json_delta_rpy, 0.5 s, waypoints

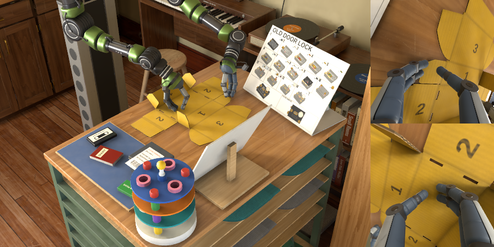R 556 -47 23, 25 1 -97, -83 -52 -22, 15, tips 0 -17 145, 12 16 146, -12 15 145. L 648 158 30, 30 -36 -88, 20 -88 43, 20, tips 0 17 146, 12 -16 147, -12 -24 149. Base. Camera 1784 -1127 1160, -59 54 -60, 69 72 -4

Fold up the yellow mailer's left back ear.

{"right": {"position": {"x": -5.3, "y": -0.7, "z": -14.1}, "rotation": {"roll": -0.3, "pitch": 0.4, "yaw": -0.1}, "grip": 0.24, "thumb": {"thumb_x": 0.0, "thumb_y": -0.1, "thumb_z": 0.0}, "index": {"index_x": 0.0, "index_y": 0.1, "index_z": 0.0}, "middle": {"middle_x": 0.0, "middle_y": 28.0, "middle_z": 7.0}}, "left": {"position": {"x": 0.5, "y": -19.4, "z": 28.3}, "rotation": {"roll": 12.3, "pitch": 0.3, "yaw": 4.0}, "grip": 0.04, "thumb": {"thumb_x": 0.0, "thumb_y": 0.1, "thumb_z": 0.1}, "index": {"index_x": 0.0, "index_y": 0.0, "index_z": 0.1}, "middle": {"middle_x": 0.0, "middle_y": 19.3, "middle_z": -5.8}}}
